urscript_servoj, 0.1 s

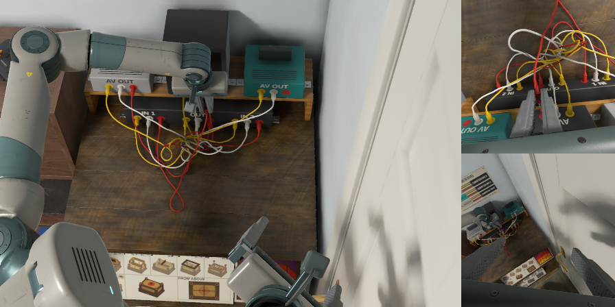R joints 34 137 31 124 -30 64 -127, 305 -222 677, 66 29 -69, 5 -93 -36, 128. L joints 101 46 -110 95 -99 75 90, 695 340 174, 23 13 -97, -63 78 -4, 11. Torso joints 785. Base. Camera -41 -419 1527, 41 38 -83, 66 -75 -1
servoj([0.5999, 2.3920, 0.5334, 2.1694, -0.5226, 1.1178, -2.2121]) # right
rq_move(0) # right
servoj([1.7679, 0.8043, -1.9141, 1.6645, -1.7192, 1.3054, 1.5713]) # left
rq_move(233) # left
set_torso([0.785])
set_base([0.000, 0.000, 0.0000])

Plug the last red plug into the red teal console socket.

servoj([0.6017, 2.3900, 0.5325, 2.1723, -0.5228, 1.1171, -2.2113]) # right
servoj([1.7365, 0.6541, -1.8963, 1.4821, -1.6901, 1.2812, 1.5445]) # left
rq_move(255) # left
set_torso([0.786])
